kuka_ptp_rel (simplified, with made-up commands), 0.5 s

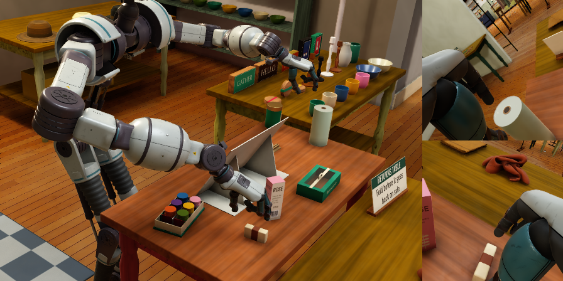R joints 106 68 -109 106 58 -33 64, 722 -319 102, 3 29 -96, 100 -2 3, 58, tips 21 4 153, 22 111 155, 9 55 92. L joints 43 73 -22 121 32 -67 50, 690 471 253, 30 17 -94, -93 -16 -32, 29, tips 21 -24 153, 22 -92 155, 9 -54 93. Torso joints 509. Base. Camera 1095 -1683 1039, -32 84 -44, 92 39 6

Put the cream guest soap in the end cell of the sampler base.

R: PTP_REL {A1 -2.76, A2 -2.96, A3 -0.15, A4 -3.96, A5 -3.12, A6 2.04, A7 6.18}
R: GRIP(58.5)
L: PTP_REL {A1 -0.22, A2 -0.07, A3 -0.13, A4 -0.13, A5 -0.13, A6 0.14, A7 0.03}
SET_torso({t1 1.2})
